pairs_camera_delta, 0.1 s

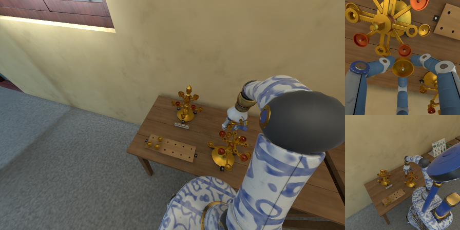R 311 61 671, 0 63 78, -84 -43 34, 31, tips 0 -23 146, 21 12 146, -21 12 146. Base. Camera 829, 0 -63 -78

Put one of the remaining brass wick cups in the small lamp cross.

position x=+34 y=+2 z=-13 rotation rx=+0.0 ry=+0.2 rz=-0.7 grip=-15 thumb thumb_x=+0 thumb_y=+11 thumb_z=-4 index index_x=-14 index_y=-8 index_z=-6 middle middle_x=+13 middle_y=-7 middle_z=-6 | base forward=+0 left=+0 turn_left=+0.0
